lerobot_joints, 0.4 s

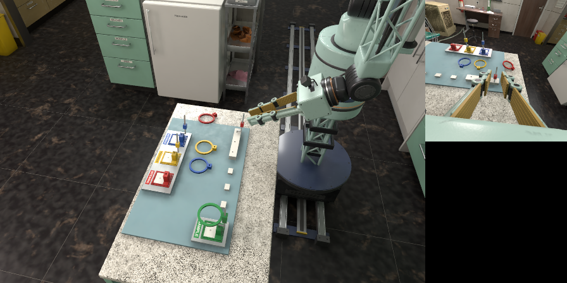R joints 9 46 141 77 -59 9, 508 -357 117, 0 -84 -54, -100 0 0, 31. Torso joints 190. Base. Camera 1276 -342 788, -67 -15 -73, -21 98 0
{"j1.pos": 8.7, "j2.pos": 46.4, "j3.pos": 141.2, "j4.pos": 76.6, "j5.pos": -58.7, "j6.pos": 8.6, "grip.pos": 17, "t1.pos": 189.6, "forward.pos": 0.0, "left.pos": 0.0, "turn_left.pos": 0.0}

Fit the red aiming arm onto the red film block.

{"j1.pos": 9.4, "j2.pos": 46.9, "j3.pos": 141.3, "j4.pos": 75.3, "j5.pos": -58.9, "j6.pos": 9.3, "grip.pos": 17, "t1.pos": 189.6, "forward.pos": 0.0, "left.pos": -0.1, "turn_left.pos": 0.0}
